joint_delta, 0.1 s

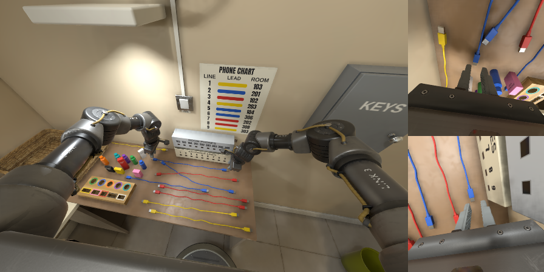R joints 80 13 -121 79 -39 -12 67, 585 -88 875, 24 20 -95, 97 -4 24, 22. L joints 79 24 -124 52 -60 4 32, 610 397 870, 1 22 -98, -100 5 0, 22. Torso joints 874. Base. Camera 130 11 1571, 69 9 -72, 12 -99 0

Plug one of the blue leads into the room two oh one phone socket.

R500501500501500499500500 L500501500501500499500500 B500500500
